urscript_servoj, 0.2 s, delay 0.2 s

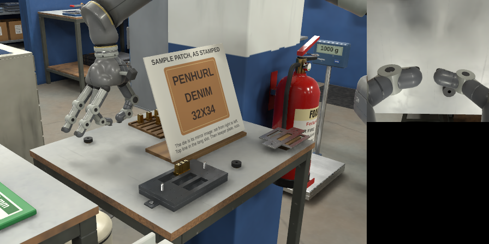R joints 16 62 -4 59 -15 77 -96, 720 -212 64, -8 6 -100, 60 80 0, 13, tips 0 -19 158, 30 125 157, 0 17 160, -30 124 157. Torso joints 791. Base. Camera 418 760 446, 11 -93 -35, -99 -12 1
servoj([0.2857, 1.0779, -0.0775, 1.0253, -0.2676, 1.3395, -1.6772])
rq_move(233)
set_thumb([0.000, -0.019, 0.158])
set_index([0.030, 0.125, 0.157])
set_middle([0.000, 0.017, 0.160])
set_ring([-0.030, 0.124, 0.157])
set_torso([0.791])
set_base([0.000, 0.000, 0.0000])

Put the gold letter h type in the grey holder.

servoj([0.4013, 1.0294, -0.1076, 1.1074, -0.2287, 1.2520, -1.7798])
set_base([0.000, 0.000, -0.0001])
